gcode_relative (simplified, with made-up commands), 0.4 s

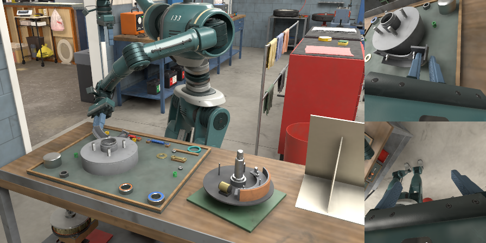R 302 -286 1188, 0 0 -100, 0 -100 0, 110. L 489 83 916, 43 73 -53, 53 -68 -51, 18. Base. Camera 810 1270 1444, -47 -79 -39, -86 51 0

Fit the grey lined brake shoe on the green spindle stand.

T2 G91 G1 X1.0 Y0.3 Z-0.1 A0.0 B0.0 C0.0 S0.0
